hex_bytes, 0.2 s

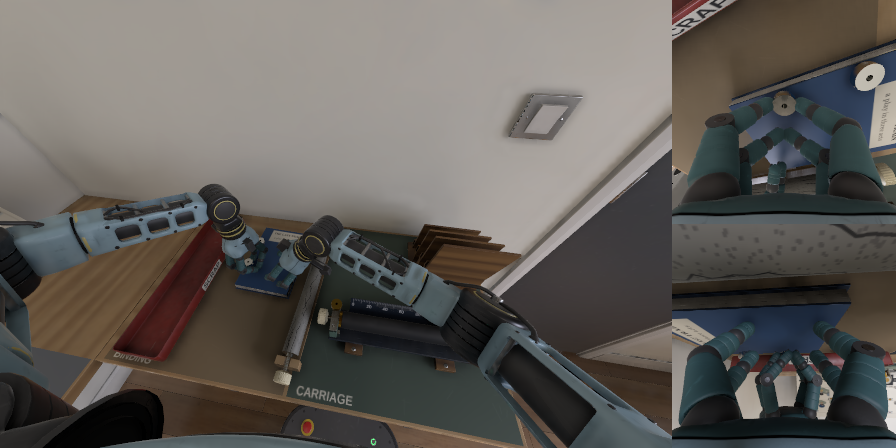R -150 541 338, -57 81 16, -26 0 -96, 60, tips 19 -38 131, 19 38 131, -19 38 131, -19 -38 131. L -232 548 353, 7 100 -4, 53 0 85, 19, tips 19 18 131, 19 -17 131, -19 -6 128, -19 6 128. Base. Camera 587, 0 74 68, 100 0 0

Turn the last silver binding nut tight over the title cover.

800800800800800800683800800800800800800800800800800800800800800800800800800CA88028AC82E80670F84D800789829800877828800800800
